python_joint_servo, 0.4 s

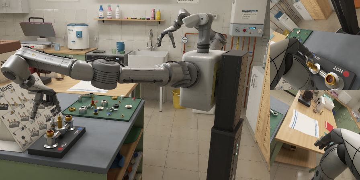R joints 27 99 15 111 -83 92 -150, 446 -399 1238, 0 0 -100, 100 0 0, 104, tips 9 -10 133, 25 112 135, 7 113 135, -11 113 131. L joints 62 86 -52 54 127 -113 -106, 502 659 1050, -1 0 -100, 18 98 0, 73, tips 9 10 133, 16 -111 135, 7 -47 80, -11 -43 71. Torso joints 692. Base. Camera -352 1361 1464, 49 -82 -28, -86 -52 2
right.servo_j([0.474, 1.725, 0.267, 1.929, -1.454, 1.609, -2.621])
right.gripper.move(0.104)
right.move_thumb(0.009, -0.010, 0.133)
right.move_index(0.025, 0.112, 0.135)
right.move_middle(0.007, 0.113, 0.135)
right.move_ring(-0.011, 0.113, 0.131)
left.servo_j([1.088, 1.504, -0.904, 0.945, 2.222, -1.981, -1.854])
left.gripper.move(0.073)
left.move_thumb(0.009, 0.010, 0.133)
left.move_index(0.016, -0.111, 0.135)
left.move_middle(0.007, -0.047, 0.080)
left.move_ring(-0.011, -0.043, 0.071)
torso.move(0.692)
base.move(0.000, 0.000, 0.000)

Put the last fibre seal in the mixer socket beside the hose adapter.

right.servo_j([0.474, 1.726, 0.265, 1.929, -1.454, 1.607, -2.621])
left.servo_j([1.152, 1.523, -0.924, 1.116, 2.292, -1.912, -1.678])
left.gripper.move(0.063)
left.move_thumb(0.010, 0.002, 0.134)
left.move_index(0.016, -0.104, 0.136)
